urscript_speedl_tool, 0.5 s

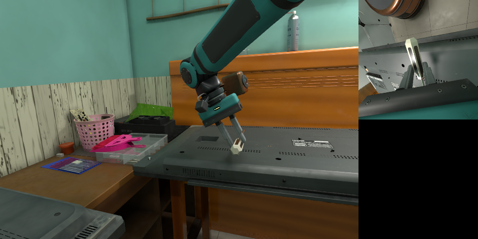R 150 195 623, 43 89 -15, -84 46 29, 24. Camera 320, -1 20 98, 100 5 0

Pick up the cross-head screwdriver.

speedl(in_tool([-0.003, 0.019, 0.036, 0.00, 0.00, 0.00]), a=5)
rq_move(255)
